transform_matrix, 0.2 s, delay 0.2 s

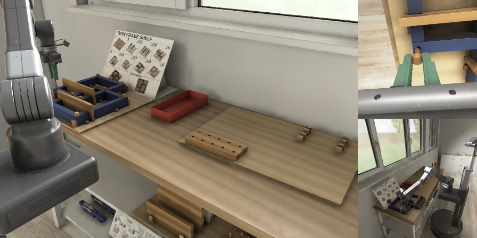R 447 569 115, 1 0 -100, 0 -100 0, 15. Base. Camera -284 -813 609, 69 58 -44, 64 -77 0
matrix: 1.000 0.002 0.007 0.447 0.002 -1.000 0.002 0.569 0.007 -0.002 -1.000 0.115; gripper: 0.015
base: 0.000 0.000 0.000

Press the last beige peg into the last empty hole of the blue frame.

matrix: 1.000 0.002 0.007 0.447 0.002 -1.000 0.001 0.568 0.007 -0.001 -1.000 0.115; gripper: 0.000
base: 0.000 0.000 -0.001
